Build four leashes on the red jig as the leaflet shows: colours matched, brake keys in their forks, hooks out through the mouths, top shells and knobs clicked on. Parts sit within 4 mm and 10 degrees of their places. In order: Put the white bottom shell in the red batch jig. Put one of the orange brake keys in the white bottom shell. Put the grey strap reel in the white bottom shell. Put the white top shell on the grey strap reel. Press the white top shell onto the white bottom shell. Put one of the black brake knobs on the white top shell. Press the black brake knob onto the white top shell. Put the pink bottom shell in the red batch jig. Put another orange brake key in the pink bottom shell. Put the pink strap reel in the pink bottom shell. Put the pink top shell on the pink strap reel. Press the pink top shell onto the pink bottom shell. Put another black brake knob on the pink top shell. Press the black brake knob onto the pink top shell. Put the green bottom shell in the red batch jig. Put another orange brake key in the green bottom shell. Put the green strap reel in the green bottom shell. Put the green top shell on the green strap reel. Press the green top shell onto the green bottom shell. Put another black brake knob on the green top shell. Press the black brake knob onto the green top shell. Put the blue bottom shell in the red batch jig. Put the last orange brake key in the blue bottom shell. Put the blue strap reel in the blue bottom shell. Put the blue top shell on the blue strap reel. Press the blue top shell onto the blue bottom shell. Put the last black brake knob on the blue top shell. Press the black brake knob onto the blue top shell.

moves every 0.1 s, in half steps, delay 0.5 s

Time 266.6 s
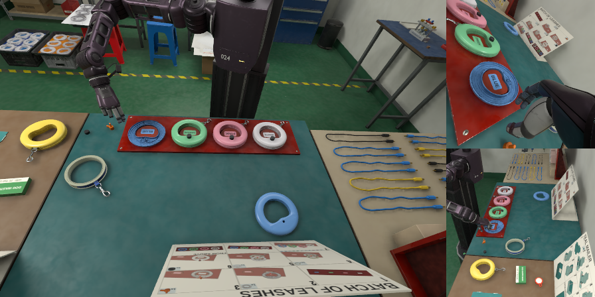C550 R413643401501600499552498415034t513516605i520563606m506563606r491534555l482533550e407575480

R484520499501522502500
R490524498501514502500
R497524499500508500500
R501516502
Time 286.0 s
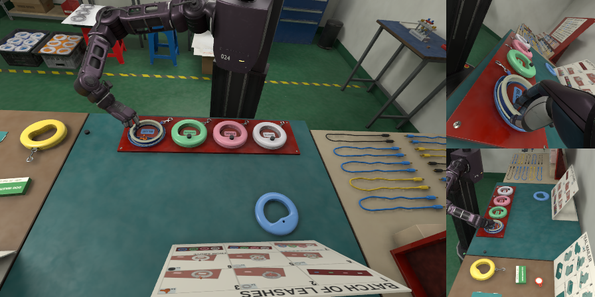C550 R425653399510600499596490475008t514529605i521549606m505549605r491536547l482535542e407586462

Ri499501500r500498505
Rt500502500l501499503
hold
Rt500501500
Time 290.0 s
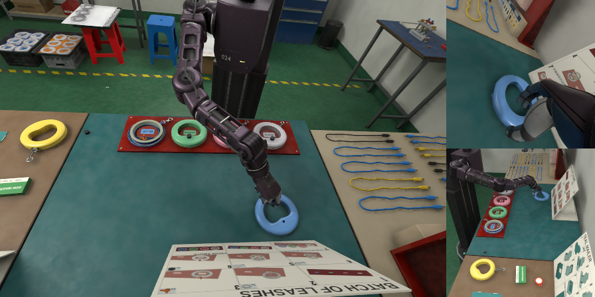C550 R546652329500600501574500433042t513512604i520566605m505566605r492534555l482532550e481597390

hold
R499500503
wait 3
R502504499
R501510497
R502518499
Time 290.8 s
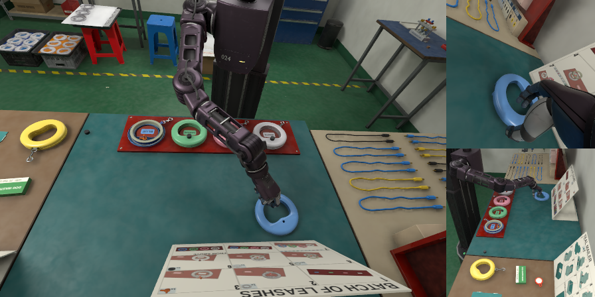C550 R546652329500600500574500433042t513512604i520566605m505566605r492534555l482532550e481597390

R501524502
R501522502
R501514502
R503506501
hold
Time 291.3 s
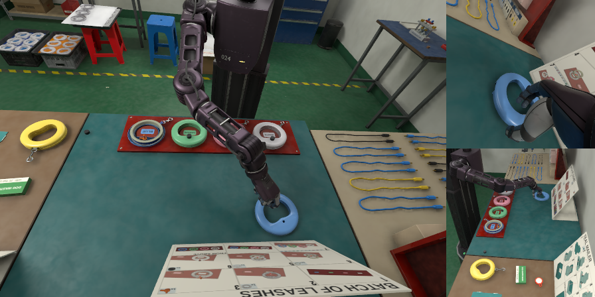C550 R546654329500600500574500433042t513512604i520566605m505566605r492534555l482532550e482598390

R501500502
hold
Rt500505500i500495500m500495500
hold
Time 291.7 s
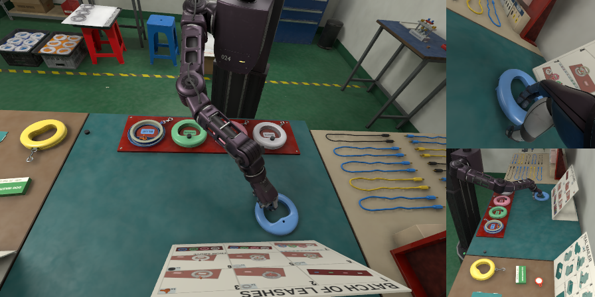C550 R546658329500600501574500433042t513512604i520566605m505566605r492534555l482532550e484600391

Ri500495500
Rt500504500i500495500m500495500
Rt500504500i500495500m500495500
hold
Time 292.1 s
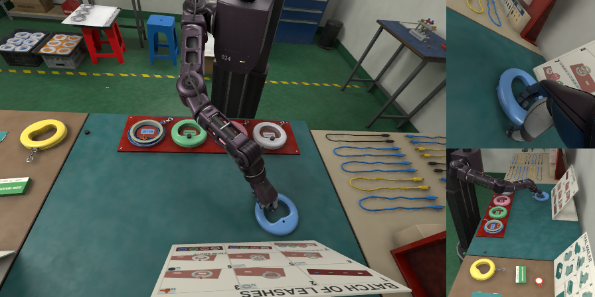C550 R546658329500600500574500433041t513512604i520566605m505566605r492534555l482532550e484601391

Rt500504500i500495500m500495500
Rt500504500i500495500m500495500
Rt500499500i501500500
Rt500504499i500499499m500499499
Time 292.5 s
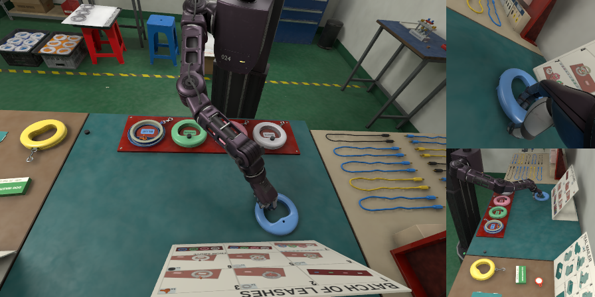C550 R546658329500600500574500433028t513518604i520559605m505559605r492534555l482532550e484601391

Rt501510498i499497499m500498499r500500498l500501498
Rt501511498i499496499l501500498
R501496502t500507498i499497499m500498499r500500497
R501482502t500507499i500495499m500497499l501500498
R501462502r500500498e485474492
R493438503500502500500m500496499r500500498l500500498
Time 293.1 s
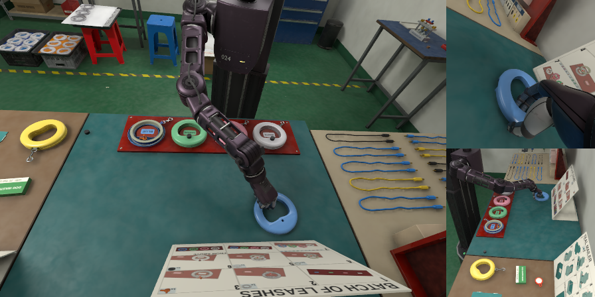C550 R546658329500600500574500433025t513518605i520556605m505555605r492534555l482532550e484601391

R482424508t501508498r500500498l500500498
R455430521500504500500t501509498m500496498r500500498
R426448535500508500500t501510498i499495499m500495498r500500498l500501498
R405470542500510500500t501510498r500501498
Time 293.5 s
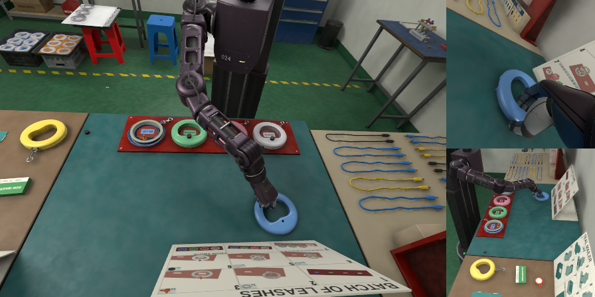C550 R546656329500600500574500433023t513520604i520556605m505556605r492534553l483533547e482598390

R398490547500510500500e388492534
R398498550500510500500r500501498l500501499e392494544
R397500553500510500500e395498553
R398502556500510500500e402498559
